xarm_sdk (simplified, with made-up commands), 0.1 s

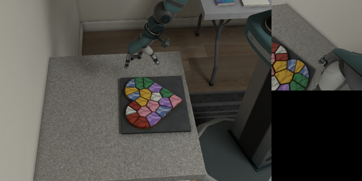R 517 -165 140, -16 9 -98, 90 -39 -19, 72, tips 16 -12 123, 15 106 124, 6 44 74. Base. Camera 887 651 1063, -25 -59 -77, -92 39 0
arm.set_servo_cartesian([516.6, -165.0, 140.3, -169.3, -1.0, 66.2])
arm.set_gripper_position(636)
arm.move_thumb(15.6, -12.2, 122.6)
arm.move_index(15.4, 105.8, 123.7)
arm.move_middle(6.0, 43.5, 73.9)
base.move(0.0, 0.0, 0.0)

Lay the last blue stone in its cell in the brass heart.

arm.set_servo_cartesian([477.4, -149.7, 175.1, -175.8, -0.5, 67.3])
arm.set_gripper_position(637)
arm.move_thumb(15.7, -12.3, 122.6)
arm.move_index(15.4, 105.7, 123.8)
arm.move_middle(5.7, 43.7, 73.9)
base.move(0.1, 0.0, 0.0)
